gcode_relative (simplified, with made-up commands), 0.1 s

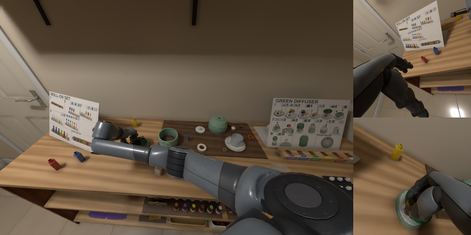R 666 9 60, -1 0 -100, 60 -80 0, 19, tips 16 29 124, 25 65 124, 6 65 124, -13 41 58. L 427 428 292, -1 1 -100, -100 0 1, 96, tips 17 13 122, 29 -106 123, 6 -107 125, -18 -107 121. Base. Head -25 38. Camera 128 -37 611, 71 -33 -62, -43 -90 0

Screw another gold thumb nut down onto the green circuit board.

T1 G91 G1 X0.0 Y0.0 Z1.0 A0.0 B0.0 C1.5 S19.2
T1 M100 (ring) 0.0 -1.3 1.8
